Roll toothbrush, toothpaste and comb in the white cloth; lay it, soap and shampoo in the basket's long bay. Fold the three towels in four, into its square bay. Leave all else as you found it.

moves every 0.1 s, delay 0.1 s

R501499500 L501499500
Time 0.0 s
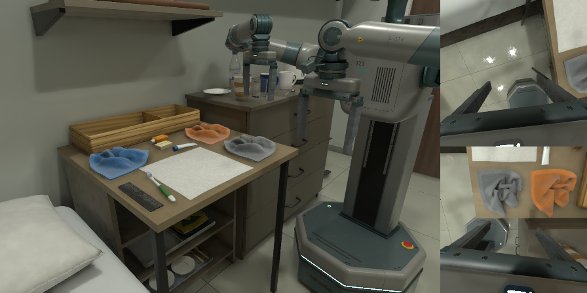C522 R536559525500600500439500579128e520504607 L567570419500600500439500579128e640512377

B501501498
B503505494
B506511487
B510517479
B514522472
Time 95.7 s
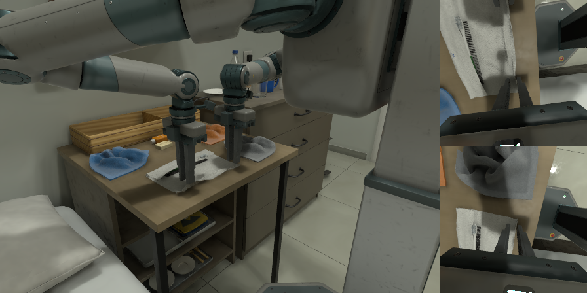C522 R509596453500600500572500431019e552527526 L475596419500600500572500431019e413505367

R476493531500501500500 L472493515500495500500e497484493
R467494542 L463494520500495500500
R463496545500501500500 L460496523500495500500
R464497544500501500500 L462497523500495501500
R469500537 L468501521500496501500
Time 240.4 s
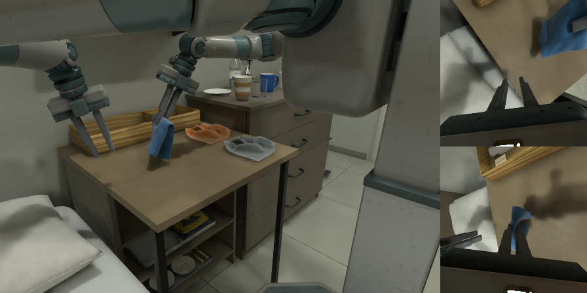C522 R449565467455587481580549535010e548510530 L420576421518597519591476535032e415495325

R507475545499522506500
R506477548499523506500
R505479552499523506500
R504481555499523506500
R504484558499522507500
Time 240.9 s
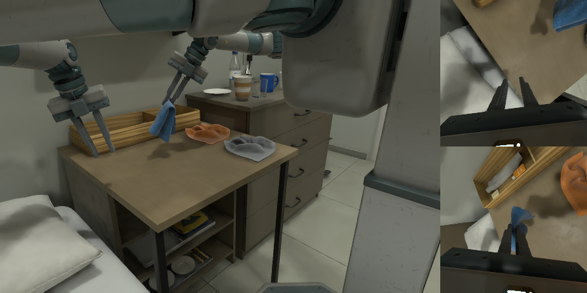C522 R451556487444583496582556508010e559508537 L420576421518597519591476535032e415495325

R504487561499522507500
R503491553499519506500
R502494534
hold
hold
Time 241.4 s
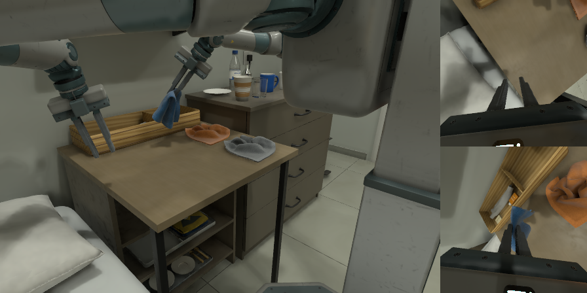C522 R452553505439579508578561489010e567509539 L420576421518597519591476535032e415495325

hold
R502499500500501500500
hold
hold
hold
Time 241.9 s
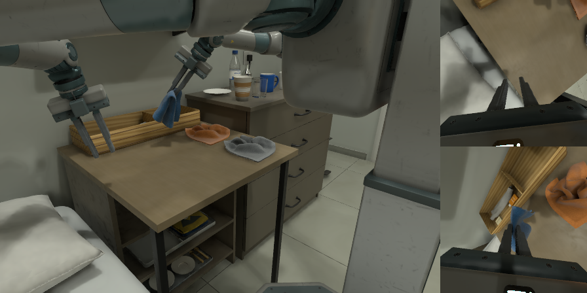C522 R452553506439579509578561488010e567509540 L420576421518597519591476535032e415495325

R501499499
hold
hold
hold
hold
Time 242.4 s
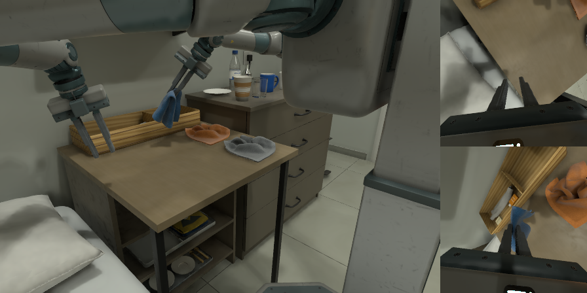C522 R452553505439579509578561488010e567509539 L420576421518597519591476535032e415495325

hold
hold
hold
hold
hold
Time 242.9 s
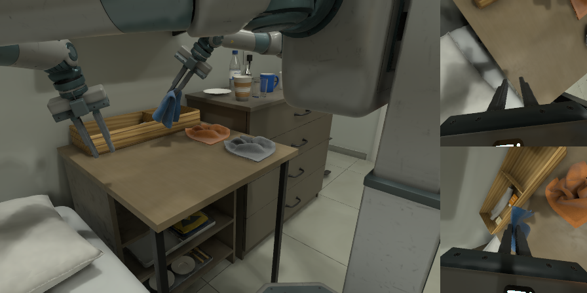C522 R452553505439579509578561488010e567509539 L420576421518597519591476535032e415495325

hold
hold
R502496521501506502500
R503493541501511503500
R504492558501516505500
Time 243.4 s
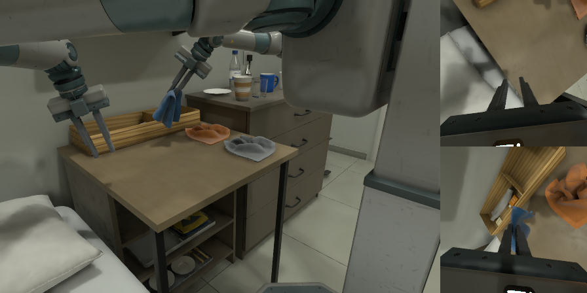C522 R452552508439578511577562486010e567509540 L419576421518597519591476535032e415495325

R503493562502517505500
R501495560502518505500e510499503
R498495558502518505500
R495496554502518505500
R493497552502518505500
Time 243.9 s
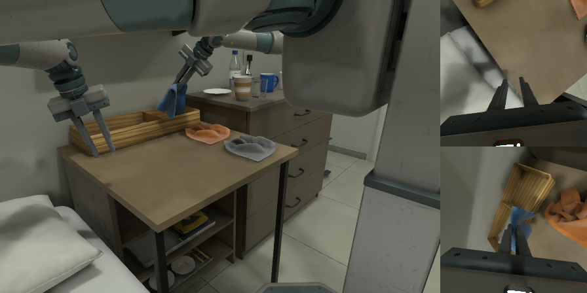C522 R451550535439574529567568469009e573508541 L420576421518597519591476535032e415494325

R490498549502518505500
R488498546502518505500
R484500544502515504500
R482502543502511503500
R479504542502508502500
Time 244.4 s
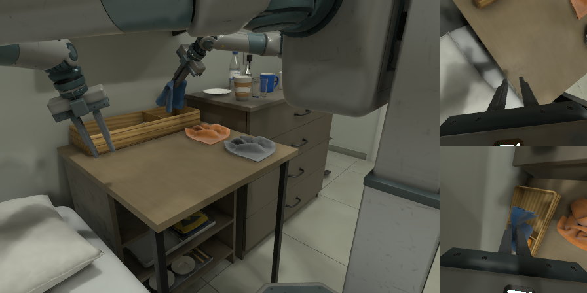C522 R445550555443570544554572456009e567510539 L420576421518597519591476535032e415494325

R479507542502507502500
R478509537502506502500
R479512532502506502500
R482517525
R484521520
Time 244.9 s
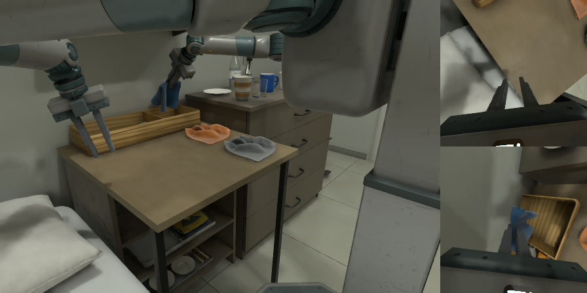C522 R437554569446568550550573454009e560510536 L420576421518597519591476535032e415494325

R487526516
R487527514
R487525514
R487522514
R487518514
